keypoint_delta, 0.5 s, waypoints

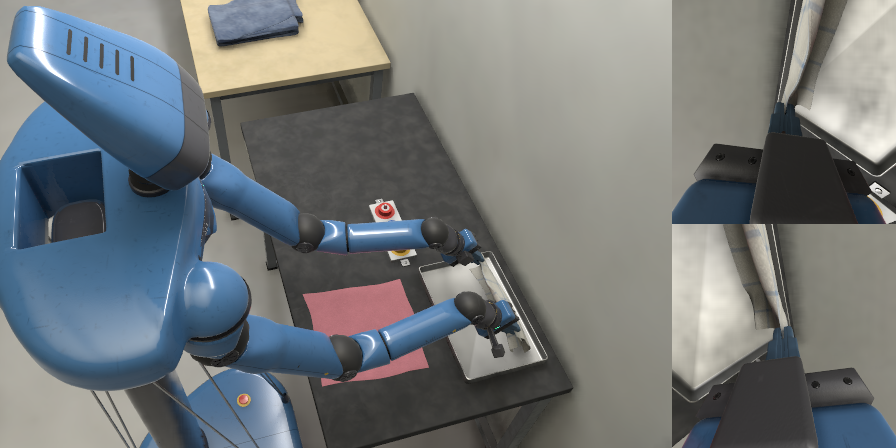R 471 1394 778, 66 73 19, 70 -68 20, 3. L 411 1394 992, 66 73 18, -70 68 -20, 2. Base. Camera 1508, 1 78 62, 100 -2 0

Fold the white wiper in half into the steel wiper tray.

R452541487498500499492507497 L452541487498501499493507497 B500500500
